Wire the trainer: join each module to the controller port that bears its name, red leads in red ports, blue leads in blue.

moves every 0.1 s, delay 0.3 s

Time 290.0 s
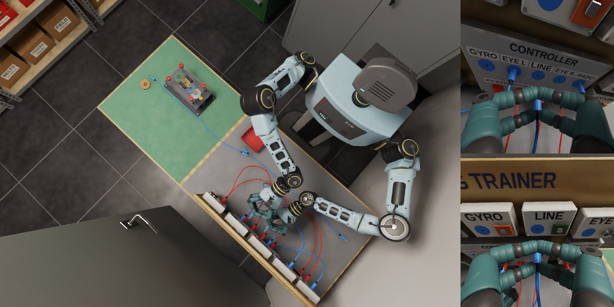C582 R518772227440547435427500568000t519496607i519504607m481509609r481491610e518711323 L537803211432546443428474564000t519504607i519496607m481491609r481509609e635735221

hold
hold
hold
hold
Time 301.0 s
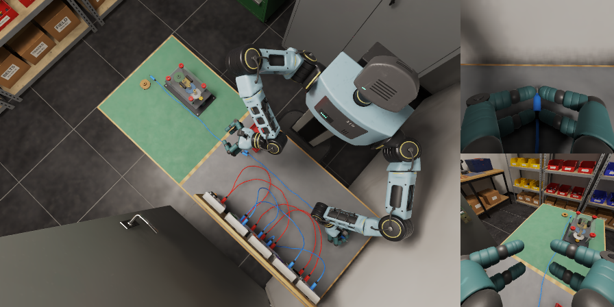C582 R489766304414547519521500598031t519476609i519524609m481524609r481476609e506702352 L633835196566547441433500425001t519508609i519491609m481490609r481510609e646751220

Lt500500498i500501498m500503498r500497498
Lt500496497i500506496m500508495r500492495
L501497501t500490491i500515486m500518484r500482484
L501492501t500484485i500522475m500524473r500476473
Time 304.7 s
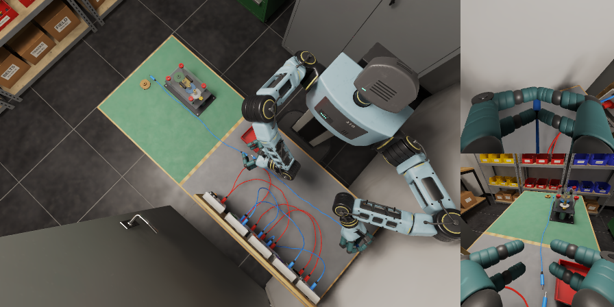C582 R513794294422546542548500588031t519476609i519524609m481524609r481476609e520719316 L620769197544547424413500450000t519504606i519495607m481491609r481509609e666716226

R528547491499510499500
R517543497499507499500
R507538501499504500500
R500528504499502500500
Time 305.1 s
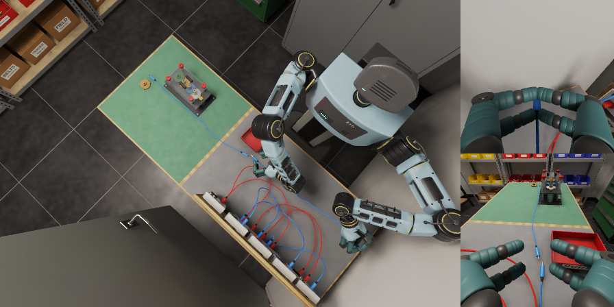C582 R527811288430546555562500579031t519476609i519524609m481524609r481476609e530737306 L620769197544547424413500450000t519504606i519495607m481491609r481509609e666716226

R498518504
R498509504
R499504502
hold
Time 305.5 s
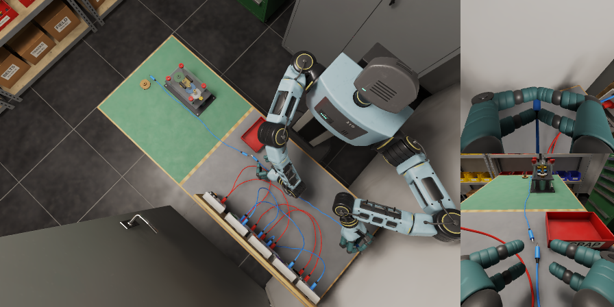C582 R531824287434546560567500574031t519476609i519524609m481524609r481476609e536750304 L620769197544547424413500450000t519504606i519495607m481491609r481509609e666716226

hold
hold
R495504506500503500500t500505500i500495500m500495500r500505500
R491509510500505500500
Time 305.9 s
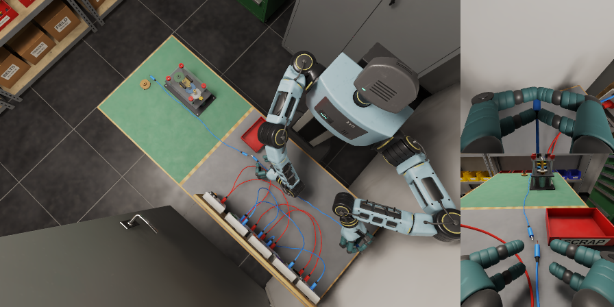C582 R531827288434546559567500574031t519476609i519524609m481524609r481476609e536751304 L620769197544547424413500450000t519504606i519495607m481491609r481509609e666716226

R488514514500507499500t500505500i500495500m500495500r500505500
R488515514499507499500t500505500i500495500m500495500r500505500
R490515511499506499500t500502499i500496498m500496498r500504498
R494514507t500508495i500487492m500487492r500513492
R497511504500502500500t500503498i500495497m500495497r500505497e500514504
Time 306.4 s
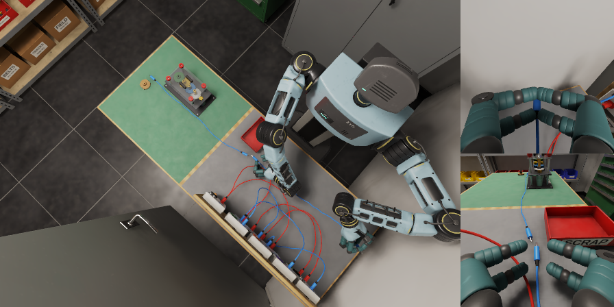C582 R529829290437547562571500571022t519481609i519520609m481520609r481480609e534753305 L620769197544547424413500450000t519504606i519495607m481491609r481509609e666716226

R500508502t500507497i500491495m500491495r500510495e500513504
Rt500497503i500505504m500505504r500495504
Rr500494505
Rm500507505r500492505
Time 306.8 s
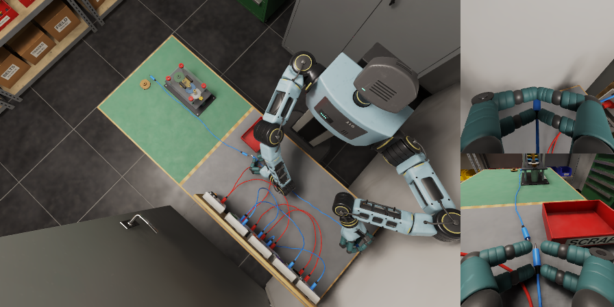C582 R526834293441547566574500567007t519487606i519511605m481511605r481489605e532757307 L620769197544547424413500450000t519504606i519495607m481491609r481509609e666716226

Rr500494503
Rr500495503
Rt500505500i500496501m500496501r500503501
hold
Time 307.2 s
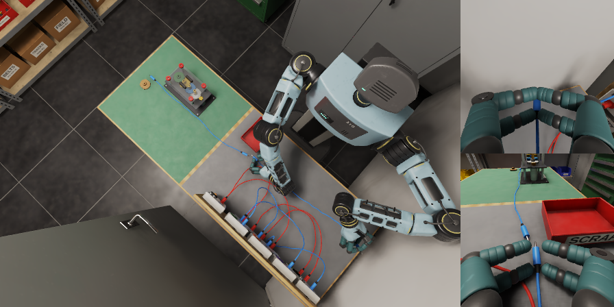C582 R526835293441547566575500567013t519485609i519514608m481514608r481486608e532759307 L620769197544547424413500450000t519504606i519495607m481491609r481509609e666716226

Rt500505500i500495500m500495500r500505500
Rt500505500i500495500m500495500r500505500
Rt500505500i500495500m500495500r500505500
Rt500505500i500495500m500495500r500505500
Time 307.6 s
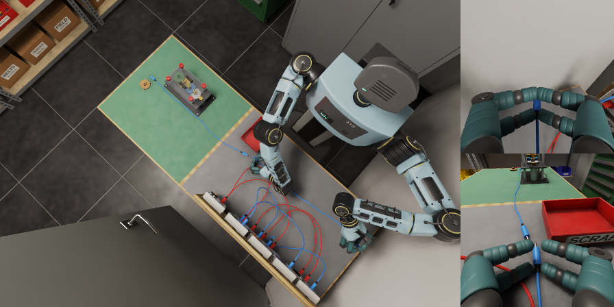C582 R526835292441547566575500567007t519489609i519512609m481512609r481486609e532759307 L620769197544547424413500450000t519504606i519495607m481491609r481509609e666716226

Rt500505500i500495500m500501500r500500499
Rt500505500i500495500r500499500
Rt500505499i500494499m500501499r500499499
Rt500505499i500493498
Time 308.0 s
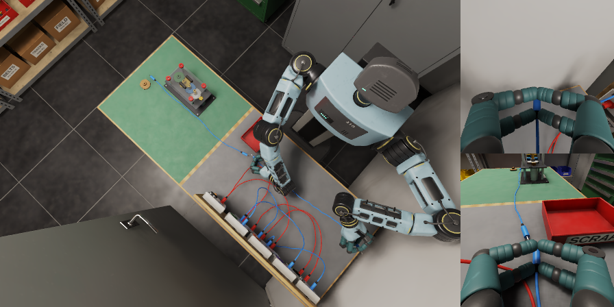C582 R526835292441547566575500567000t519494609i519507610m481509610r481489610e532759307 L620769197544547424413500450000t519504606i519495607m481491609r481509609e666716226

Rt500504497i500494495m500496498r500504498
Rt500510490i500485485m500487490r500514490
R500497502t500516483i500477473m500479480r500522480
R500491502t500518478i500474465m500476471r500525472
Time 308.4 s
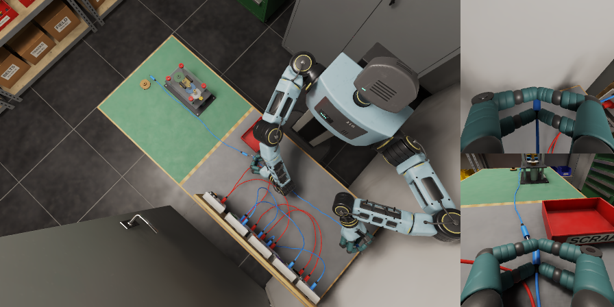C582 R526835293441547566575500567000t519496612i519507612m481509609r481489609e532759308 L620769197544547424413500450000t519504606i519495607m481491609r481509609e666716226

R498480502500499500500t500518480r500525471 L499499502
R496467503500498500500 L497499503
R490456505500495500500t500517482 L493498506500502500500
R483449507500492500500 L487497509500503500500
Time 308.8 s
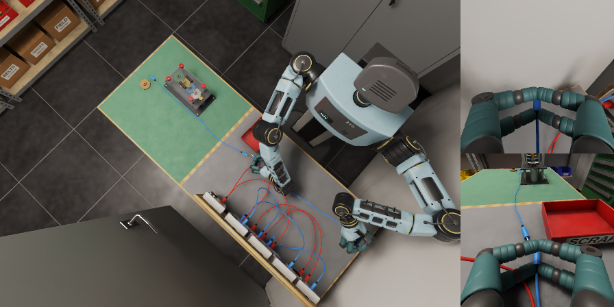C582 R526834293441547566574500567000t519497608i519506610m481508609r481490609e531758308 L620769197544547424413500450000t519504606i519495607m481491609r481509609e666716226

R475445510500488500500 L482496511500504500500
R470444511500486501500e479441516 L478496513500505500500
R467444513501484501500e485436518 L476496514500506501500
R467444513501484501500e487437524 L476496514500506501500
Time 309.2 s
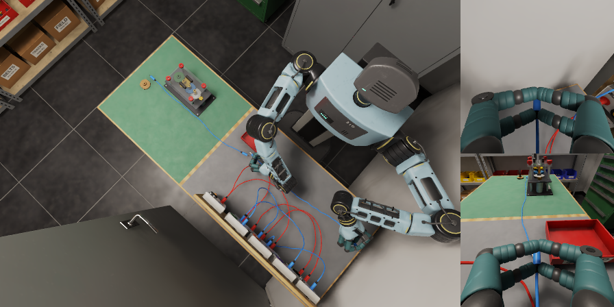C582 R522819294437548561570500572000t519497608i519506610m481508609r481490609e524747309 L617768198543547423412500452000t519504606i519495607m481491609r481509609e664716226

R467444513501484500500e485443532 L476496514500506500500
R467444513501484500500 L476496514500505500500
R466444513501484500500 L475496514500505500500e475490503
R467445513501483501500 L475496514500506500500e475485507
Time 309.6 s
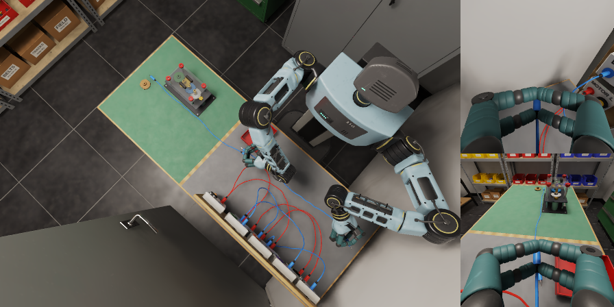C582 R511800297426548548555500584000t519497608i519506610m481508609r481490609e517727316 L609767202537547420409500458000t519504606i519495607m481491609r481509609e657713225

R468446512500484501500 L476496514500506500500e476484509
R470447512500484501500 L477496514500506500500e477485509
R474454511500486501500 L480496512500505501500e480487509
R480465508500490501500 L485497509e484488509
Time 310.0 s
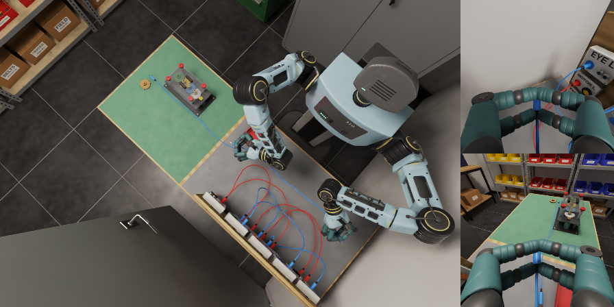C582 R499781300419548533537500593000t519497608i519506610m481508609r481490609e512709331 L600766207532547418407500463000t519504606i519495607m481491609r481509609e649710226

R488478505501494501500 L491498505500502500500e490491507
hold
hold
hold
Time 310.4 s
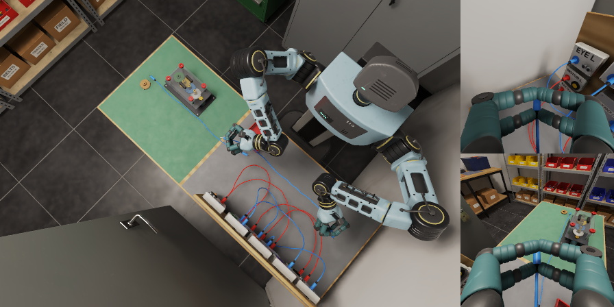C582 R490767303414548519522500597000t519497608i519506610m481508609r481490609e510699349 L593765210528547416405500468000t519504606i519495607m481491609r481509609e641705230

R501499501
hold
B500500501
B500500511
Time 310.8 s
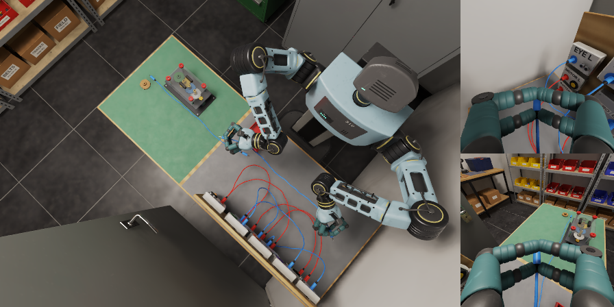C582 R489765303414547519521500598000t519497608i519506610m481508609r481490609e510698352 L593765210528547416405500469000t519504606i519495607m481491609r481509609e640704231

B499500529
B499500545
B499500551
B499499547
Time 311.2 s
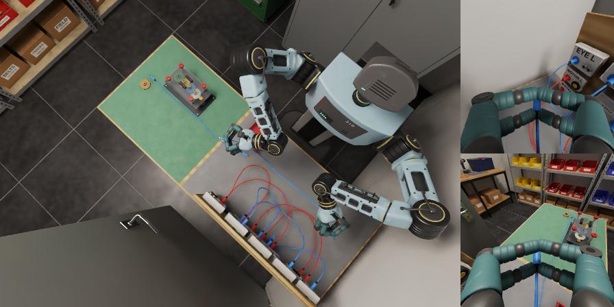C582 R490765301413547517519500598000t519497608i519506610m481508609r481490609e510698351 L595765210530547417406500467000t519504606i519495607m481491609r481509609e641704231

B499499533
B499500514
L498499503
hold
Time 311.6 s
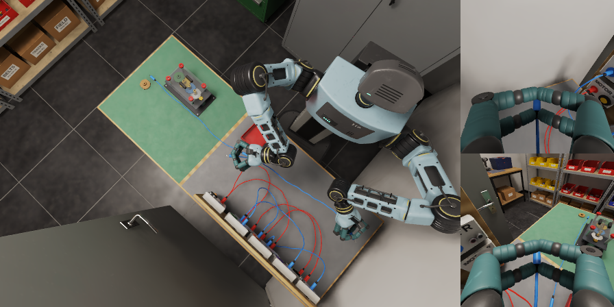C582 R498765283412547504505499600000t519497608i519506610m481508609r481490609e510698336 L615765208541547422411500454000t519504606i519495607m481491609r481509609e657704236

hold
hold
hold
hold
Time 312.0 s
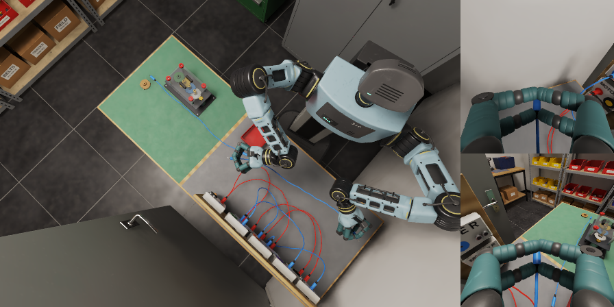C582 R498765283412547503504500600000t519497608i519506610m481508609r481490609e510698334 L616765209542547422412500453000t519504606i519495607m481491609r481509609e659704237

hold
R504499496500498500500 L496501501500503501500
R509499489500495500500 L490503501500507502500
R516498480500492500500 L483506501500513503500
R521498473500490500500 L477507500500517504500
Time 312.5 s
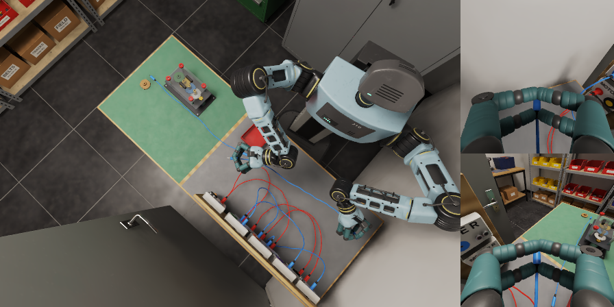C582 R498765282412547503504500600000t519497608i519506610m481508609r481490609e510698334 L616765209542547422412500453000t519504606i519495607m481491609r481509609e659704237

R524498468500488500500 L473509500500520505500
R526497465500486500500 L471510500501522506500
R526498464499486500500 L469510501501523506500
R527497464499485500500 L468510502501523506500
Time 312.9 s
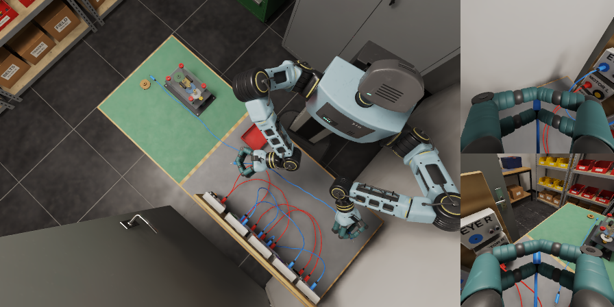C582 R502765276412547497496499600000t519497608i519506610m481508609r481490609e512698330 L611767208531548418407498464000t519504606i519495607m481491609r481509609e659704237

R527497464499485500500 L468510502500523506500
R527497464500485500500 L468510501500524506500
R527497464500485500500e516500483 L469510502500524506500
R527497464499486500500 L468510502501524506500e512513494
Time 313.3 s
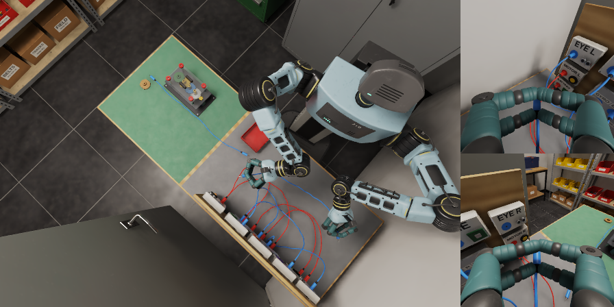C582 R511764264413547483481500598000t519497608i519506610m481508609r481490609e517698323 L600770208506550413401492488000t519504606i519495607m481491609r481509609e660705236

R528497464499485500500 L468510502501524506500e514519491
R528497464499485500500 L469510502501523506500e514521491
R527497464500485500500 L469509502500523507500e512517493
R527497464500485499500 L468510502500523507500e510515494
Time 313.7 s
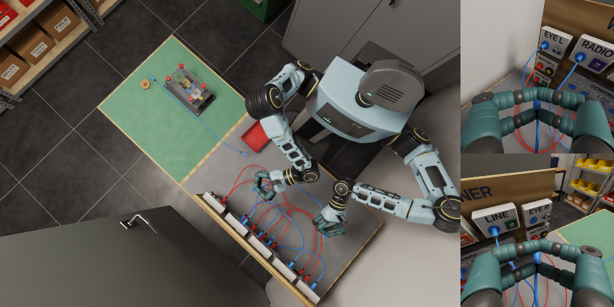C582 R520763251417547469465499593000t519497608i519506610m481508609r481490609e522698317 L588774208479550416402485515000t519504606i519495607m481491609r481509609e662708235

R528497463499485499500 L469513500500523506500
R529497461499484500500 L469517497500522505500
R530498459499483500500 L470525490500519503500
R529500457499483500500 L471533484501516502500
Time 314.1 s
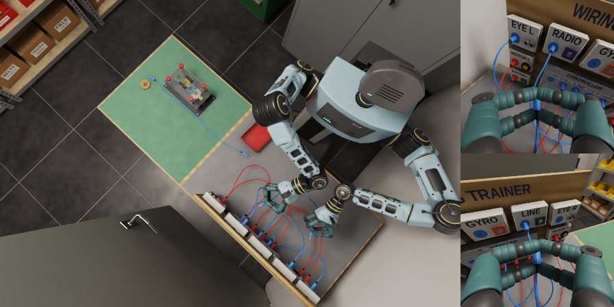C582 R530763237424547456449499586000t519497608i519506610m481508609r481490609e527700312 L576778208455548425411478540000t519504606i519495607m481491609r481509609e665714232

R521507459499485500500 L473539479501512501500
R512514462499488500500 L475542476500509501500
R499521468500492500500 L479539476
R491524475 L483534477e486534494
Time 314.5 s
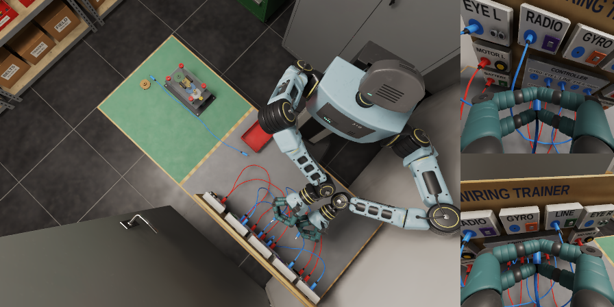C582 R540762223433547442435500576000t519497608i519506610m481508609r481490609e532703307 L565785206437546437423475559000t519504606i519495607m481491609r481509609e664720230

R487520482 L488525480500501500500e490529496
R487515487 L491517483
R490508492499499500500 L494509489
R493503496 L496504494
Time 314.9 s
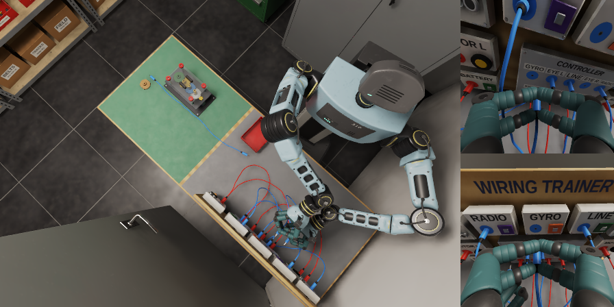C582 R542768211439547436427499568000t519497608i519506610m481508609r481490609e534709301 L557799197432545442428474565000t519504606i519495607m481491609r481509609e658730227

R496500499 L498500498
L499499500
hold
hold
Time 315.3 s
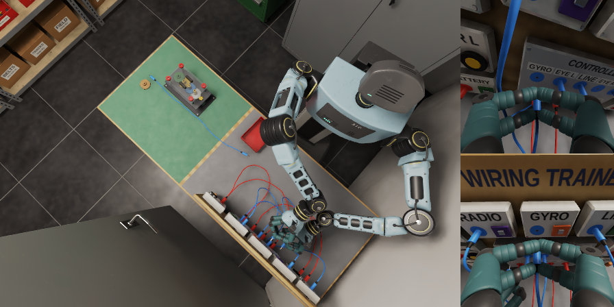C582 R539772206440547435426500568000t519497608i519506610m481508609r481490609e534712300 L555803192432545443428474565000t519504606i519495607m481491609r481509609e656735226

hold
R496499498500500499500 L496499497501500499500
R492499494501500499500 L493499494
R490499492 L490499492501500499500
R491500492501500499500 L491499492
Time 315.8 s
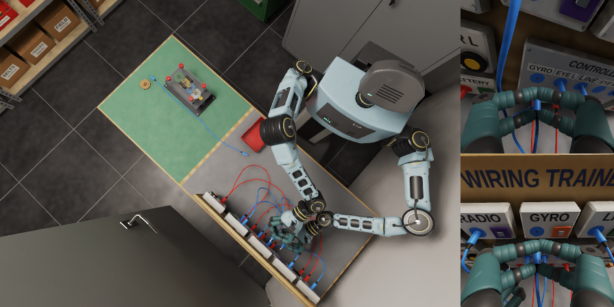C582 R539772206440547435426500568000t519497608i519506610m481508609r481490609e534713300 L555803192432545443428474565000t519504606i519495607m481491609r481509609e656735226

R492500494 L492499493
R493499495 L494499494
R494499495 L494499494
R493499495 L494500494
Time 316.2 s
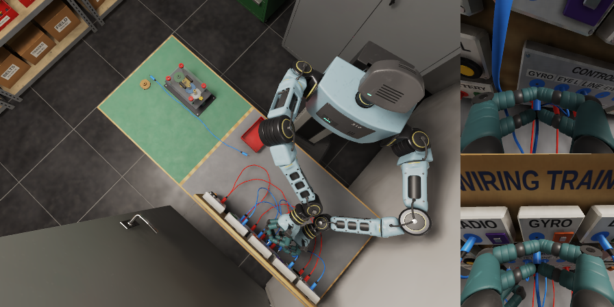C582 R536773203441548436426500568000t519497608i519506610m481508609r481490609e533714299 L552803189432547443428474564000t519504606i519495607m481491609r481509609e653735227

R493500495 L493500494
R491500494 L492500492500500500500
R490501492 L491500490
R489501492 L490501490
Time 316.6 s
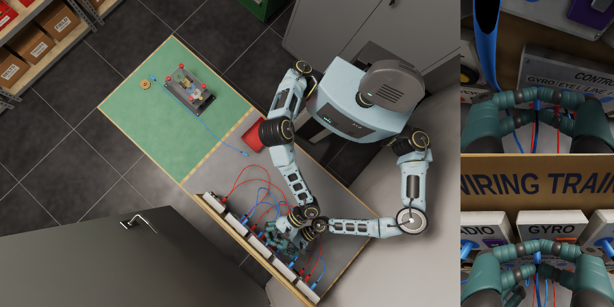C582 R534772201441549436426500568000t519497608i519506610m481508609r481491609e533715299 L550803187432547443428474565000t519504606i519495607m481491609r481509609e650735227

R489501492 L490500489
R489502492 L490501488
L490501489
R491502494
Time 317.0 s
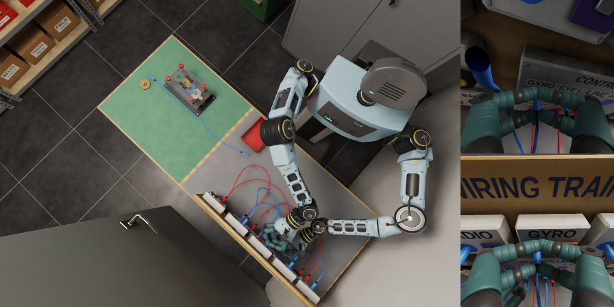C582 R532772199441549436426500567000t519497608i519506610m481508609r481491609e533717298 L549803186432547444428474565000t519504606i519495607m481491609r481509609e648735227

hold
hold
hold
R492502495t500515484i500476470m500477474r500523474 L494501493t500488488i500519478m500524473r500477473
R493502496t500505493i500486485m500486487r500514487 L495501494t500496495i500510490m500515486r500486486
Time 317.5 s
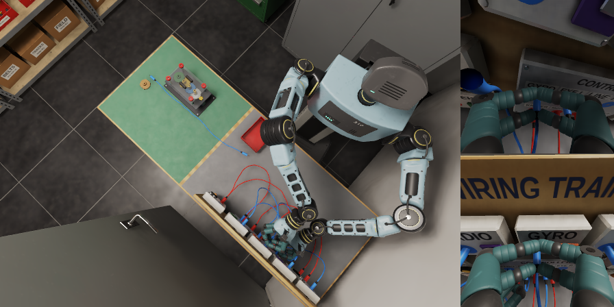C582 R532772199441549435426500567000t519497608i519506610m481508609r481491609e533718298 L548803185432547444428474565000t519504606i519495607m481491609r481509609e647736227

R494502498t500493499i500502496m500500497r500500497 L496501496t500506501i500496499m500500497r500500497
R497501500t500488501i500509499m500507501r500495501e503496501 L498501499t500510503i500490502m500494500r500506500
R500499504m500508502r500494502 L502498503i500488503m500493502r500507502
R505496510m500508503r500494504 L507495508i500490503m500493503r500508503
R512490517m500503501r500495503 L513490515i500493502m500496502r500505502
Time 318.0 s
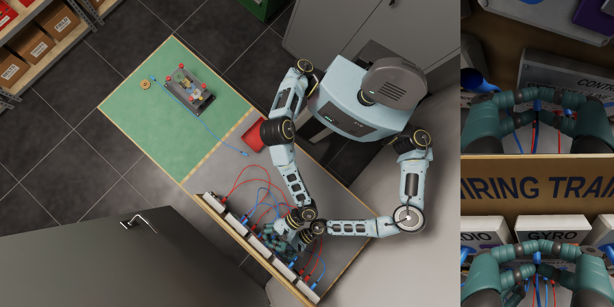C582 R532772199441549436426500567000t519495607i519506609m481508608r481490608e533717298 L548803185432547444428474565000t519506606i519495606m481491608r481509608e647736227

R519484523 L519484522i500497501m500499500r500501500
R525477528m500499500r500500499 L524477528i500501500m500501500r500499500
R527473533500501500500r500501499 L528472532
R522473538500503500500 L529469533500499500500i500502500
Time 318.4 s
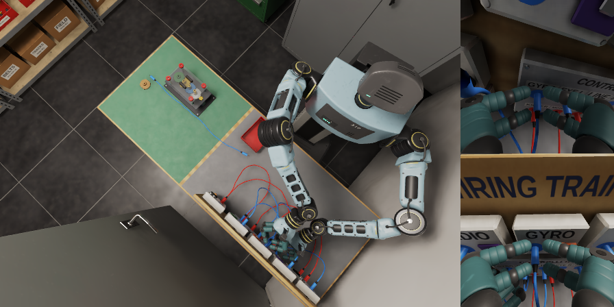C582 R532772201441549436426500568013t519485609i519514609m481516609r481484609e533714299 L549803186432547444428474564015t519515609i519483609m481484609r481516609e650734227

R513477543500506500500r500501500 L528469532500498500500
R496485548500511501500e495479517 L524471528499496500500i500501500
R480494551500515501500e492484516 L519473523499494500500
R469501552500518501500e488488516 L517476518499492500500
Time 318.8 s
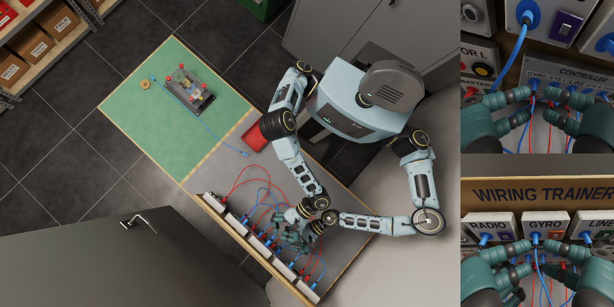C582 R541764211440548436427500568013t519485609i519515609m481515609r481484609e533707304 L558794196432547443428474564015t519515609i519484609m481485609r481516609e660728228

R465504551500519501500t500494500i500506500m500506500r500494500e486492515 L516478515499490499500t500506500i500494500m500494500r500506500
R466504547500519501500t500491500i500510500m500509500r500491500 L520481510499487498500t500510500i500491500m500491500r500509500
R470504543500517500500 L524483507499483497500t500508500
R474503538500515500500i500505500 L529486504499480496500
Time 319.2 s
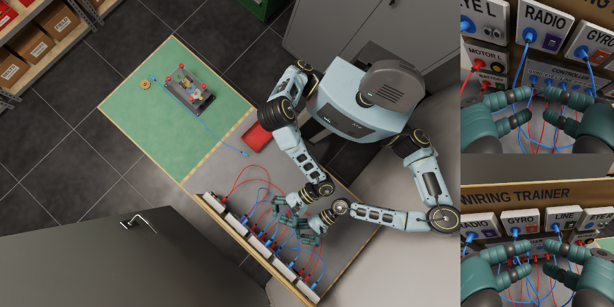C582 R537760227432547444437500578013t519485609i519515609m481515609r481485609e530700310 L566785204435546439424474560014t519515609i519485609m481485609r481515609e667722230

R476503536500514500500 L531488503499478494500
R476503534500514500500 L532489502499477494500
R477503533501513500500 L533489502499477494500
R477503533501513500500 L533488502499476494500
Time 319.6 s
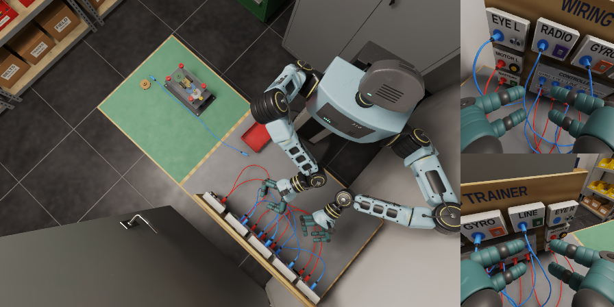C582 R526762242422547458453501588031t519476609i519524609m481523609r481476609e525698315 L574779206448547428414477546031t519524609i519477609m481477609r481524609e668717231

R478503533501513500500 L533489502500476493500
R478503533500513500500e491498512 L533489502500476493500
R478503533500513500500 L533488502500476494500
R478503533500513501500 L533488502499476494500
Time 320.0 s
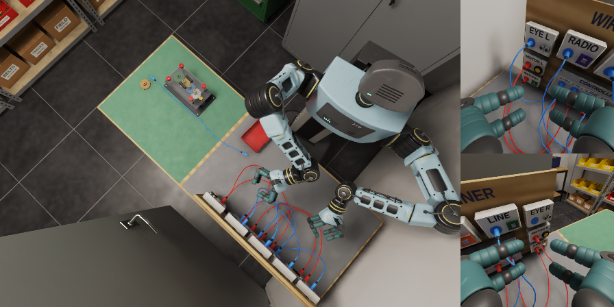C582 R518763253417547470467500594031t519476609i519524609m481524609r481476609e520698319 L586775206472549417404483523032t519524609i519476609m481476609r481524609e666714232

R479502533500512501500 L533488503499476494500
R479502533500512500500 L533489503499476493500
R479502533500512500500 L533489503499476494500
R479503532500512500500 L532489503499477494500
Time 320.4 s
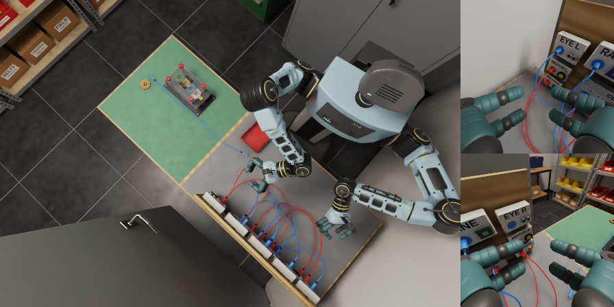C582 R510764265413547483481500598032t519476609i519524609m481524609r481476609e517697324 L597772206498550413401489496032t519524609i519476609m481476609r481524609e664711233

R481502530501512500500 L531489503500478494500e494492504
R485502524501510500500 L525491503500482495500e494489505
R490501518500507500500 L518493503500487496500e494489506
L510496502
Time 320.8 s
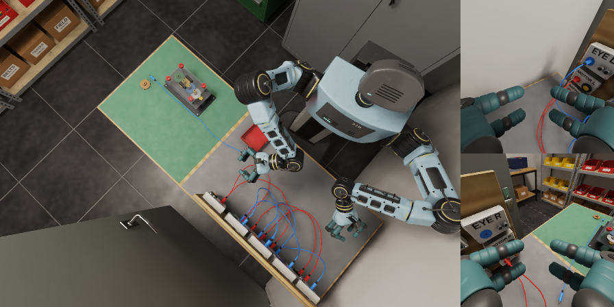C582 R503765276412547495494501600032t519476609i519524609m481524609r481476609e512698330 L609768207525548416405496470032t519524609i519476609m481476609r481524609e662710233

R498500505 L505498501500496499500
L502499501
hold
hold
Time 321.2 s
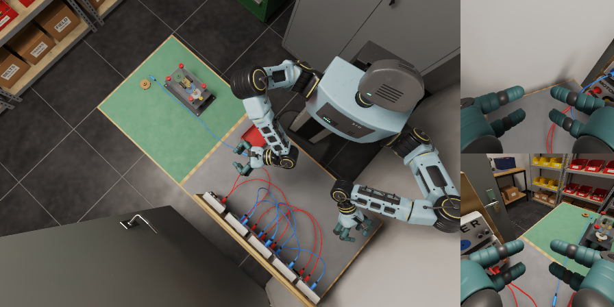C582 R498766282412547503504500600032t519476609i519524609m481524609r481476609e510698333 L616766208541547422411501454032t519524609i519476609m481476609r481524609e661707235

hold
B500495500
B501487500
B502478500
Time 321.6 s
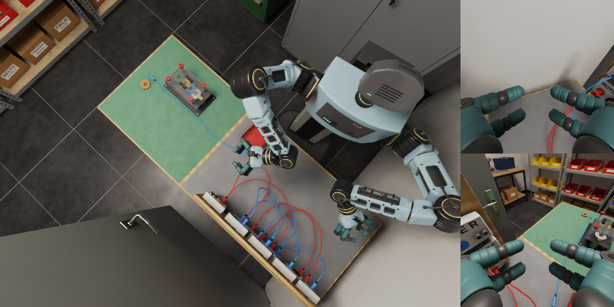C582 R498766283412547503504500600032t519476609i519524609m481524609r481476609e510698334 L617765208542547422412501453032t519524609i519476609m481476609r481524609e661707235

B503470500
B504462499
B505454499
B506448500
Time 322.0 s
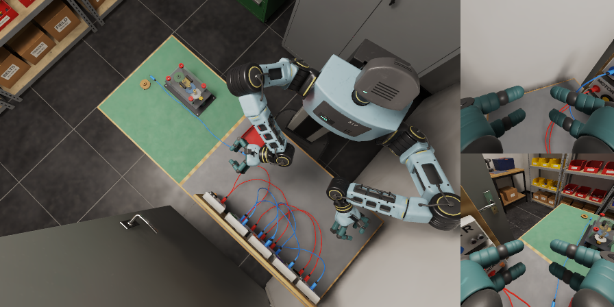C582 R493765285412547503504500600032t519476609i519524609m481524609r481476609e505698336 L612766211542547422412501453032t519524609i519476609m481476609r481524609e656707238

B506443500
B506439500
B506436499
B506435499
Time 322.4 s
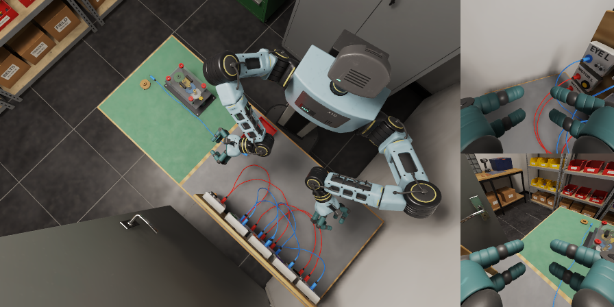C582 R474766295412547503504500600032t519476609i519524609m481524609r481476609e488698344 L592766220542547422412501453032t519524609i519476609m481476609r481524609e639707246

B506435500
B507435500
B507437500
B506441499
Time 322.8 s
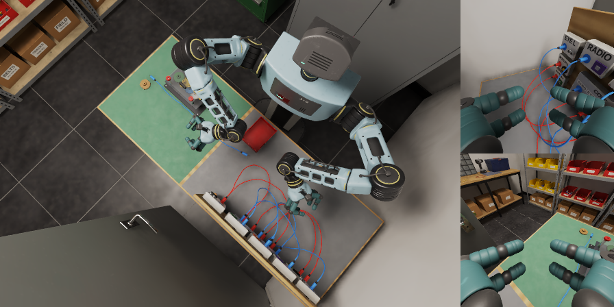C582 R448766308412547504504500600032t519476609i519524609m481524609r481476609e463698357 L567765233542547422412501453032t519524609i519476609m481476609r481524609e614707258

B505446499
B505452500
B504458500
B503466500
